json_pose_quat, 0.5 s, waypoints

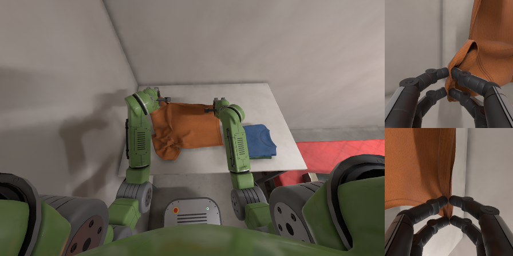R 612 -171 178, 77 0 -64, 64 0 77, 1, tips 18 -8 144, 18 8 144, -18 9 145, -18 -7 144. L 612 156 261, 77 0 -64, -64 1 -77, 0, tips 19 8 144, 18 -7 144, -18 -9 146, -18 7 144. Base. Head -3 58. Camera 101 -4 776, 53 -3 -85, -5 -100 0
{"right": {"position": [0.612, -0.171, 0.178], "rotation": [0.300, 0.639, 0.642, 0.300], "gripper": 0.001, "thumb": [0.018, -0.008, 0.144], "index": [0.018, 0.008, 0.144], "middle": [-0.018, 0.009, 0.145], "ring": [-0.018, -0.007, 0.144]}, "left": {"position": [0.612, 0.156, 0.261], "rotation": [0.300, -0.638, 0.642, -0.299], "gripper": 0.000, "thumb": [0.019, 0.008, 0.144], "index": [0.018, -0.007, 0.144], "middle": [-0.018, -0.009, 0.146], "ring": [-0.018, 0.007, 0.144]}, "base": [0.000, 0.000, 0.000], "head": [-0.051, 1.011]}

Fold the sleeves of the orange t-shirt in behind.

{"right": {"position": [0.573, -0.172, 0.178], "gripper": 0.000, "thumb": [0.018, 0.010, 0.134], "index": [0.018, -0.018, 0.129], "middle": [-0.018, -0.019, 0.128], "ring": [-0.018, 0.019, 0.128]}, "left": {"position": [0.573, 0.156, 0.261], "rotation": [0.300, -0.639, 0.643, -0.298], "thumb": [0.019, -0.011, 0.134], "index": [0.018, 0.020, 0.128], "middle": [-0.018, 0.020, 0.127], "ring": [-0.018, -0.020, 0.128]}, "base": [0.037, 0.000, 0.001]}
